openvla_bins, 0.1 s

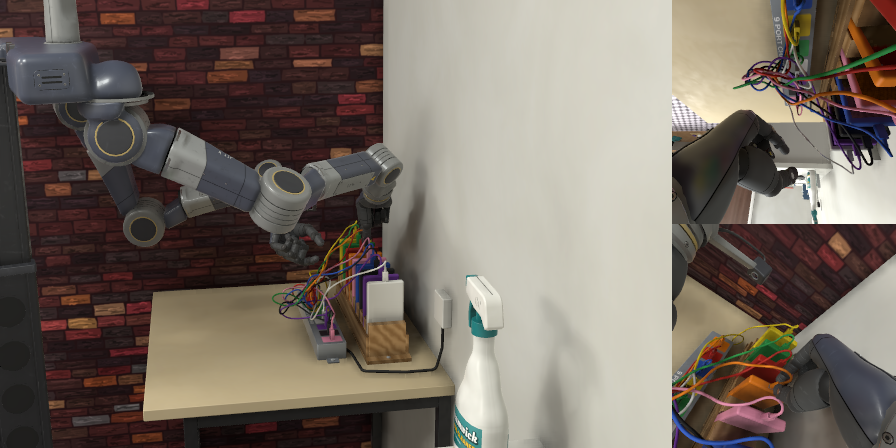R 66 36 1980, -1 94 35, -8 -34 94, 0, tips 14 39 124, 16 55 126, 7 45 63, -10 43 56, -22 42 51. L -41 55 1864, 62 21 -76, 31 -95 -2, 9, tips 15 -29 124, 15 -64 125, 6 -43 74, -10 -40 66, -22 -39 60. Base. Camera 739, -1 -97 -26

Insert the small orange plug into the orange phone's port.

128 130 128 128 128 128 0 128 129 127 128 128 128 128 128 128 128 128 128 128 128 128 128 128 128 128 128 128 25 128 128 128 128 128 128 128 128 128 128 128 128 128 128 128 128 128 128
